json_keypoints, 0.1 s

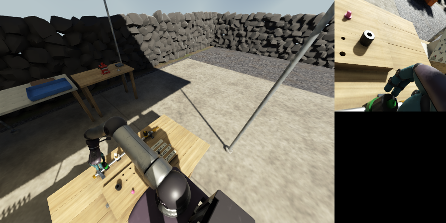R 565 169 70, -1 -2 -100, -83 55 0, 43, tips 15 18 124, 24 76 125, 6 76 125, -10 40 66, -21 39 60. Base. Camera 2 95 888, 51 -53 -68, -72 -69 0
{"arm": {"points": [565.9, 171.1, 190.0, 591.2, 151.5, 70.1, 538.7, 186.4, 69.9], "thumb": [15.3, 17.9, 124.2], "index": [23.8, 75.8, 125.5], "middle": [6.3, 76.1, 125.3], "ring": [-9.6, 40.0, 65.6], "little": [-21.4, 39.2, 59.7]}, "base": [0.0, 0.0, 0.000]}

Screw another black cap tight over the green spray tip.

{"arm": {"points": [566.3, 171.5, 190.1, 592.2, 152.7, 70.3, 538.5, 185.7, 70.0], "thumb": [15.4, 18.0, 124.2], "index": [23.6, 76.1, 125.5], "middle": [6.3, 76.0, 125.3], "ring": [-9.7, 39.9, 65.6], "little": [-20.8, 39.1, 59.2]}}
